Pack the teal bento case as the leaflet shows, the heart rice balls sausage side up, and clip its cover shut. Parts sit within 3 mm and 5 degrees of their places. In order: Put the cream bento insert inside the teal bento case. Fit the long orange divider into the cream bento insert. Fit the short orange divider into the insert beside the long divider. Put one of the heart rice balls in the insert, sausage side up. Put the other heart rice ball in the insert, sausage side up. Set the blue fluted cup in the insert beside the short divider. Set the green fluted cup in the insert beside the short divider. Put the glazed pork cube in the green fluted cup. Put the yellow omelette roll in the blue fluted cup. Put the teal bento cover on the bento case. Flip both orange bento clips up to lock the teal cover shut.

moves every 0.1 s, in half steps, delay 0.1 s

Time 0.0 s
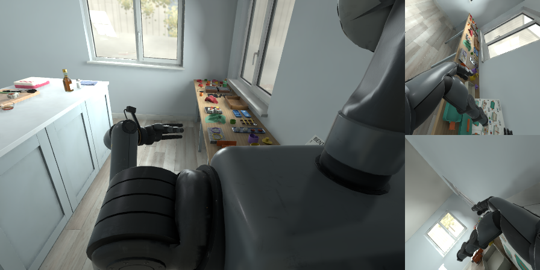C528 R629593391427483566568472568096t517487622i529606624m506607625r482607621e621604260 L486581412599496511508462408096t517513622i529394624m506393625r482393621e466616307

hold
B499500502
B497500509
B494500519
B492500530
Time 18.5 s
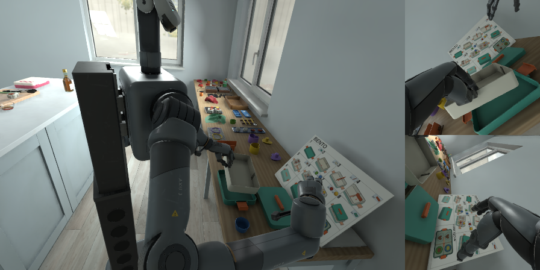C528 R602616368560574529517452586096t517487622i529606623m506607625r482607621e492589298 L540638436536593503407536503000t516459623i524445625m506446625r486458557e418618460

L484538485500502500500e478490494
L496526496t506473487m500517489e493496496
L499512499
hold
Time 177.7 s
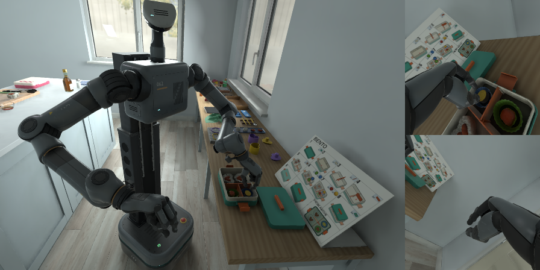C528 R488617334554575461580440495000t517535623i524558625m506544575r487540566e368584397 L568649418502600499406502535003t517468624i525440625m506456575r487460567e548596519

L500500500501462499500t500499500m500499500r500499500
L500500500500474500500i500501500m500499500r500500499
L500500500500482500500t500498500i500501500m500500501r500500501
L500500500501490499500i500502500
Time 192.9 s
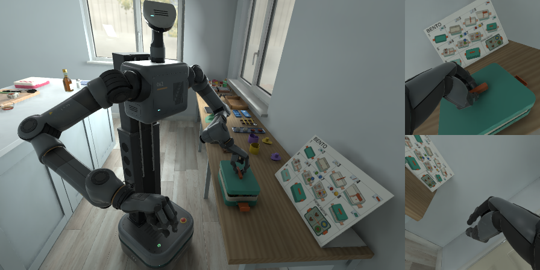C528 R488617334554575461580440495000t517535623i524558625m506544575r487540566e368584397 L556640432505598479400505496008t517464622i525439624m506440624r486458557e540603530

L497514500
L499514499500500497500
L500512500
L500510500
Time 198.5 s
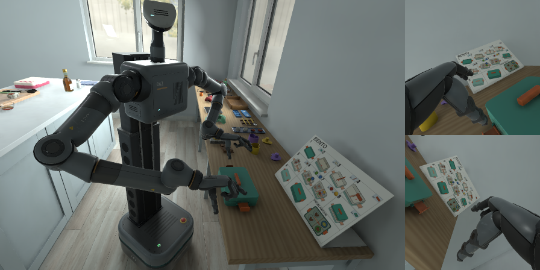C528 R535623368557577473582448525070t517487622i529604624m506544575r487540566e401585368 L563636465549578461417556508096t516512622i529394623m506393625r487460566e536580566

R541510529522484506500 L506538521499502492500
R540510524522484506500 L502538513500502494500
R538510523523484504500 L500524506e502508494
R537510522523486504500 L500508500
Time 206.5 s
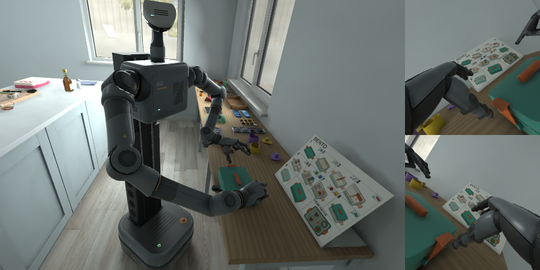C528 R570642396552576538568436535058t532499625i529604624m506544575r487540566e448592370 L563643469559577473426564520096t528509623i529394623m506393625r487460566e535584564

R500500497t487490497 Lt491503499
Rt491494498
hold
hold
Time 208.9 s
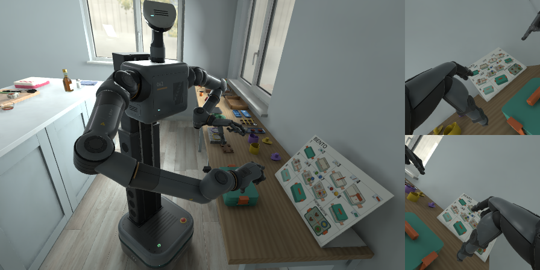C528 R559616390552576538568436535071t517487622i529604624m506544575r487540566e434576358 L552617472559577474426564520096t517513622i529394623m506393625r487460566e535573571

hold
hold
hold
hold
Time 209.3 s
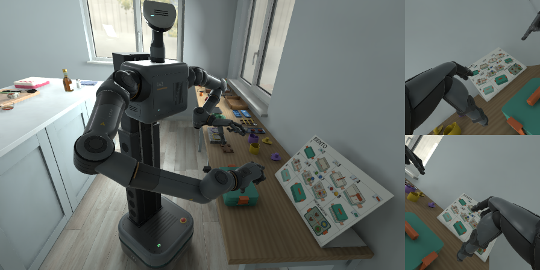C528 R559616390552576538568436535071t517487622i529604624m506544575r487540566e434576358 L552617472559577474426564520096t517513622i529394623m506393625r487460566e535573571

hold
hold
hold
hold
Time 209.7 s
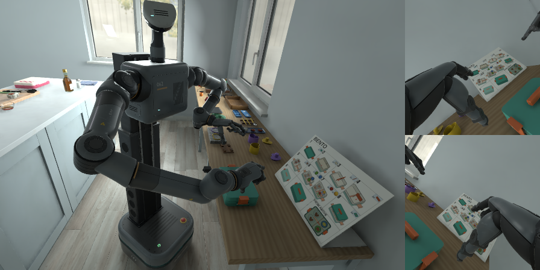C528 R559616390552576538568436535071t517487622i529604624m506544575r487540566e434576358 L552617472559577474426564520096t517513622i529394623m506393625r487460566e535573571

hold
hold
hold
hold
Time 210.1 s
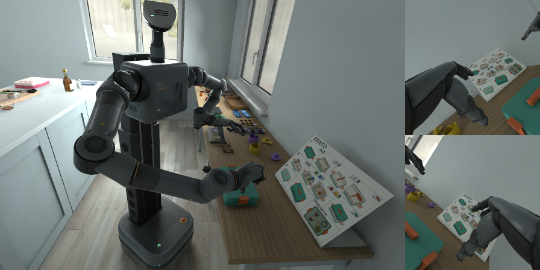C528 R559616390552576538568436535071t517487622i529604624m506544575r487540566e434576358 L552617472559577474426564520096t517513622i529394623m506393625r487460566e535573571

hold
hold
hold
hold
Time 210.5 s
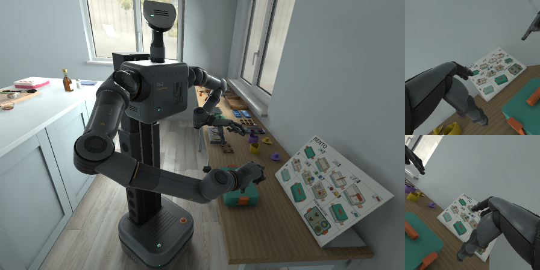C528 R559616390552576538568436535071t517487622i529604624m506544575r487540566e434576358 L552617472559577474426564520096t517513622i529394623m506393625r487460566e535573571

hold
hold
hold
hold
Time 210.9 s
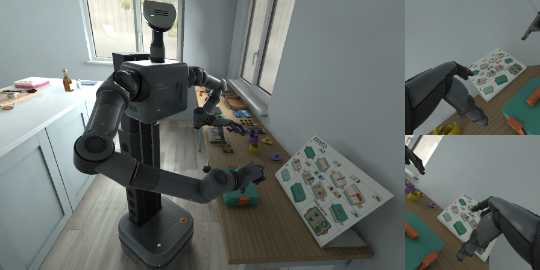C528 R559616390552576538568436535071t517487622i529604624m506544575r487540566e434576358 L552617472559577474426564520096t517513622i529394623m506393625r487460566e535573571

hold
hold
hold
hold
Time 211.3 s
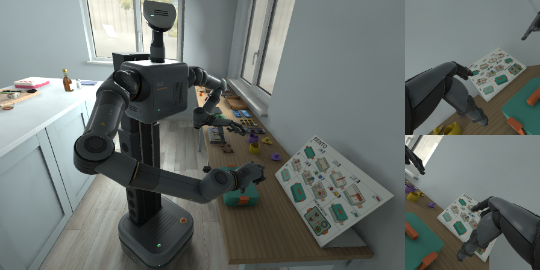C528 R559616390552576538568436535071t517487622i529604624m506544575r487540566e434576358 L552617472559577474426564520096t517513622i529394623m506393625r487460566e535573571

hold
hold
hold
hold
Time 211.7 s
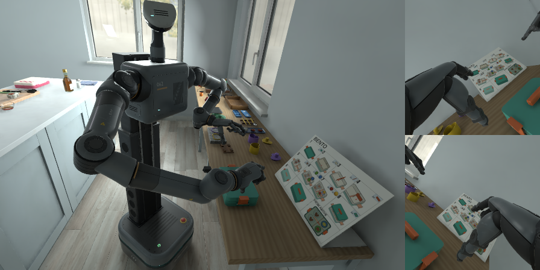C528 R559616390552576538568436535071t517487622i529604624m506544575r487540566e434576358 L552617472559577474426564520096t517513622i529394623m506393625r487460566e535573571

hold
hold
hold
hold
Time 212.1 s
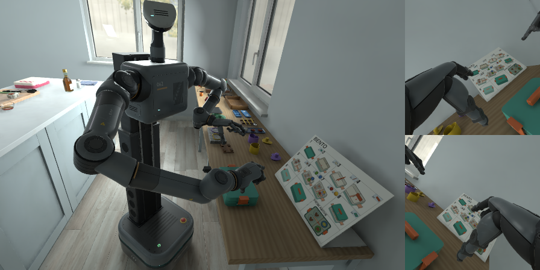C528 R559616390552576538568436535071t517487622i529604624m506544575r487540566e434576358 L552617472559577474426564520096t517513622i529394623m506393625r487460566e535573571

hold
hold
hold
hold
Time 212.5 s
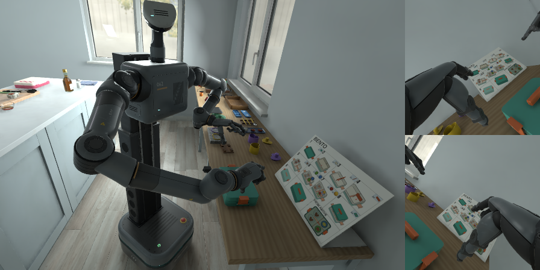C528 R559616390552576538568436535071t517487622i529604624m506544575r487540566e434576358 L552617472559577474426564520096t517513622i529394623m506393625r487460566e535573571

hold
hold
hold
hold
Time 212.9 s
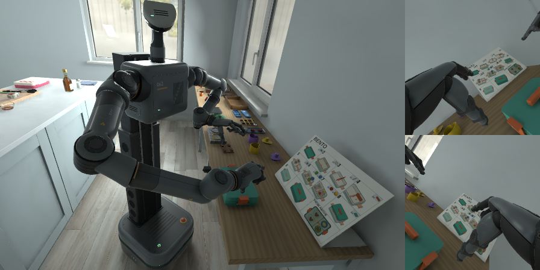C528 R559616390552576538568436535071t517487622i529604624m506544575r487540566e434576358 L552617472559577474426564520096t517513622i529394623m506393625r487460566e535573571

hold
hold
hold
hold
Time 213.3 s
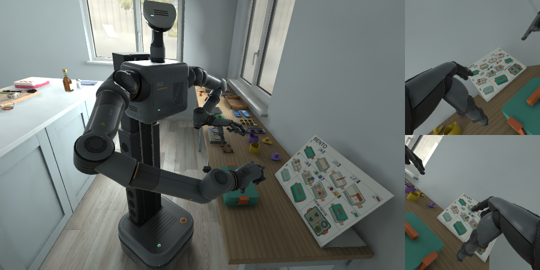C528 R559616390552576538568436535071t517487622i529604624m506544575r487540566e434576358 L552617472559577474426564520096t517513622i529394623m506393625r487460566e535573571

hold
hold
hold
hold
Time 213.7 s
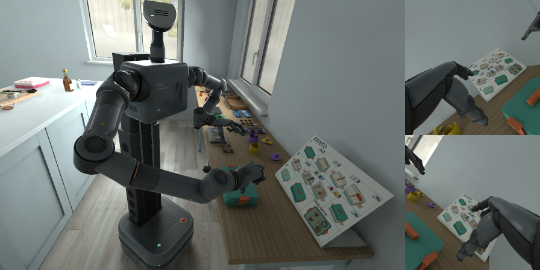C528 R559616390552576538568436535071t517487622i529604624m506544575r487540566e434576358 L552617472559577474426564520096t517513622i529394623m506393625r487460566e535573571

hold
hold
hold
hold
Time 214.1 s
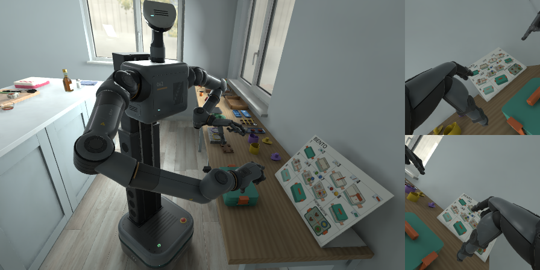C528 R559616390552576538568436535071t517487622i529604624m506544575r487540566e434576358 L552617472559577474426564520096t517513622i529394623m506393625r487460566e535573571

hold
hold
hold
hold
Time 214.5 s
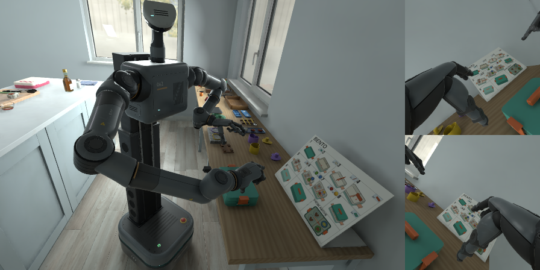C528 R559616390552576538568436535071t517487622i529604624m506544575r487540566e434576358 L552617472559577474426564520096t517513622i529394623m506393625r487460566e535573571

hold
hold
hold
hold
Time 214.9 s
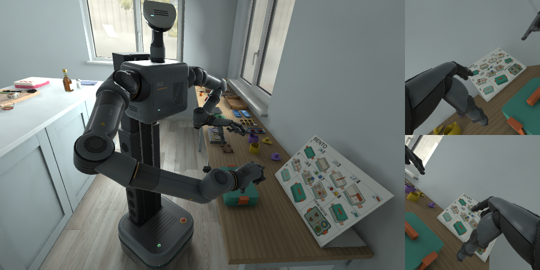C528 R559616390552576538568436535071t517487622i529604624m506544575r487540566e434576358 L552617472559577474426564520096t517513622i529394623m506393625r487460566e535573571

done
